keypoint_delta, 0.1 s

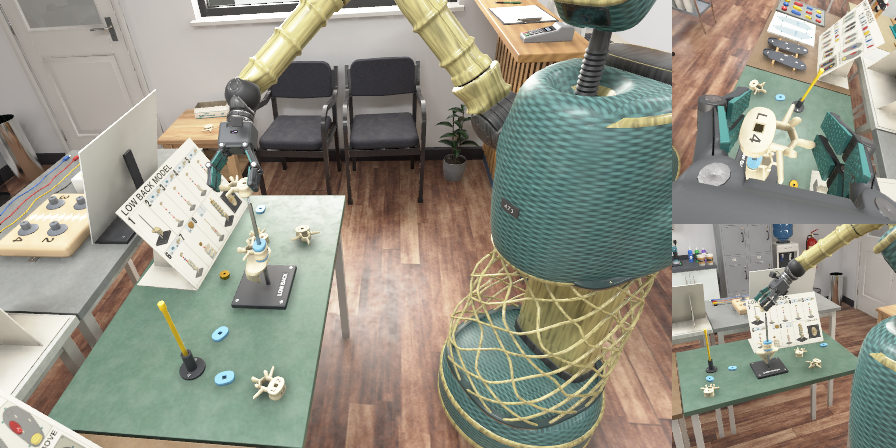R -276 512 858, -9 62 -78, -99 1 12, 82. Base. Camera 860, -5 60 80, 100 8 0

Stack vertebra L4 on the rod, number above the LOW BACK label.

R500515502485500500511498498 B500500500
